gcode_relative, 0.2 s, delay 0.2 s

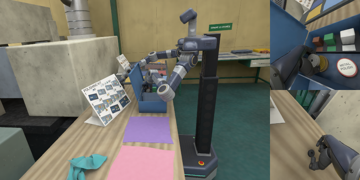R 724 -146 32, 1 0 -100, 97 25 1, 27, tips 16 18 106, 16 76 108, 6 44 74, -10 40 66, -21 39 60. L 393 14 68, 0 0 -100, -58 82 0, 27, tips 16 -25 123, 23 -67 124, 6 -66 123, -11 -43 56, -22 -42 51. Base. Camera 256 1343 603, 18 -92 -35, -98 -17 -8

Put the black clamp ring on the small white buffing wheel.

T2 G91 G1 X0.0 Y0.0 Z0.0 A0.0 B0.0 C0.0 S10.1
T2 M100 (thumb) -0.2 -2.5 -0.3
T2 M100 (index) -0.8 0.9 0.1
T2 M100 (middle) -0.4 1.1 0.0
